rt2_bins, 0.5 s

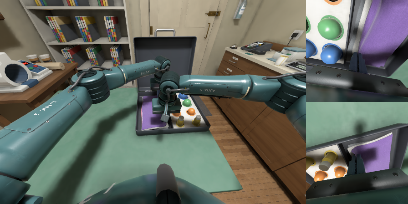R 438 -11 40, 13 3 -99, -15 99 1, 2. L 612 17 39, 13 2 -99, -17 99 0, 2. Base. Head 6 40. Camera 114 8 416, 76 7 -65, 10 -100 0

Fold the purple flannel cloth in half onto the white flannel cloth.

0 128 128 128 128 128 128 217 128 128 128 128 128 128 217 128 128 128 128 128
